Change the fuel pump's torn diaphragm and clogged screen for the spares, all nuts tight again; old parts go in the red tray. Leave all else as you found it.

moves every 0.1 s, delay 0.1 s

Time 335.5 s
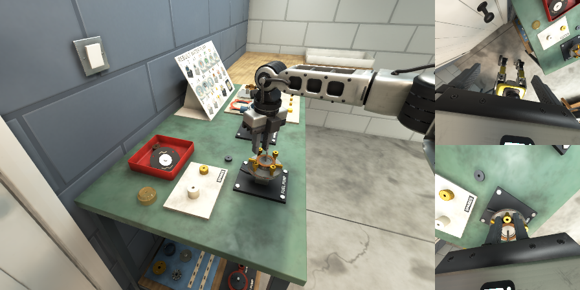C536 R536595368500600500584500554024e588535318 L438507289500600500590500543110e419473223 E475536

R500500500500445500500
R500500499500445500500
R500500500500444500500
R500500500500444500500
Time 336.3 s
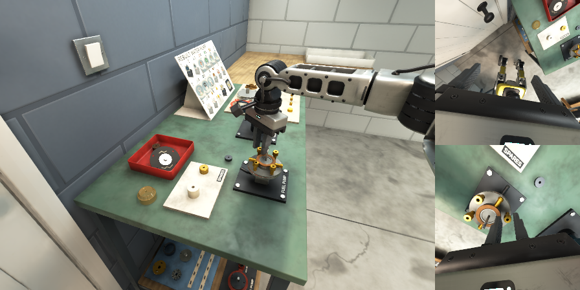C536 R536595368500600500447500585024e588535318 L438506289500600500591500543110e419473223 E475536

R500500500500445500500
R500501500500445500500
R500500500500452500475
R500500500500492500500
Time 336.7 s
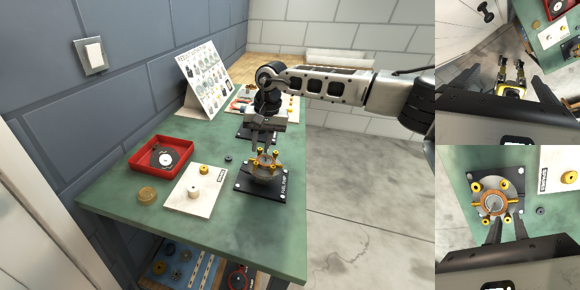C536 R536595368500600500400500509024e588535318 L438506289500600500590500543110e419473223 E475536

R500500500500534500500e498497501
R500500500500554500500
R500499501500558500500
R501500500499558500500
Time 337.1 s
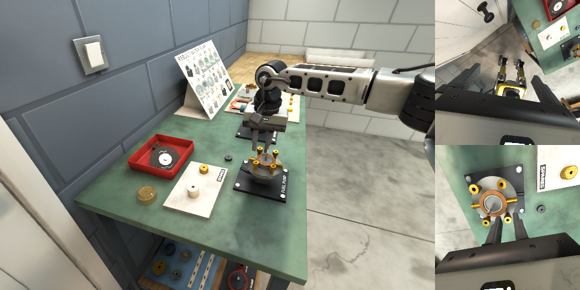C536 R536595368500600500407500536014e588534318 L438506289500600500590500543110e419473223 E475536

R500500500500558500500
R500500500500558500500
R500500500500558500500e501497499
R500500500500559500500
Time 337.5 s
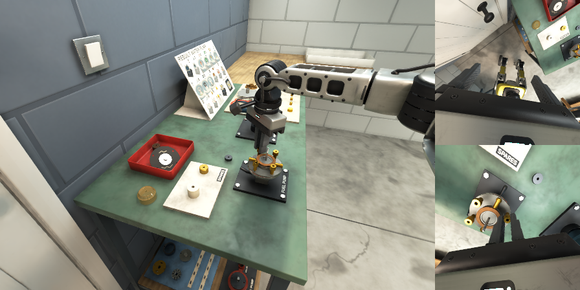C536 R536595368500600500457500590014e588534318 L438506289500600500591500543110e419473223 E475536

R500500500500559500500
R500500500500558500500
R500500500500558500500
R500500500500558500500e501497499
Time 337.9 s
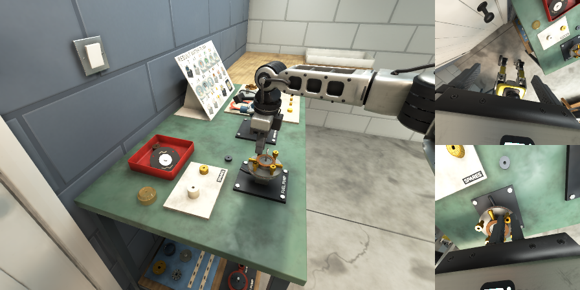C536 R536595368500600500551500586014e588534318 L438506289500600500590500543110e419473223 E475536

R500500500500558500500
R500500500500558500500
R500499500500558500500
R501500500500559500500
